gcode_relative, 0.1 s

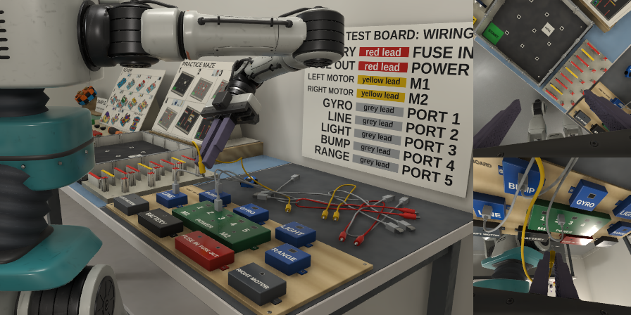R 151 -343 134, -69 34 -64, -57 -80 19, 10. L 439 -43 330, 0 0 -100, 0 -100 0, 128. Base. Camera -709 -447 364, 97 4 -25, 4 -100 0

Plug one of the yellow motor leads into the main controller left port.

T1 G91 G1 X-1.9 Y5.4 Z-9.8 A3.0 B-1.3 C2.3 S0.0
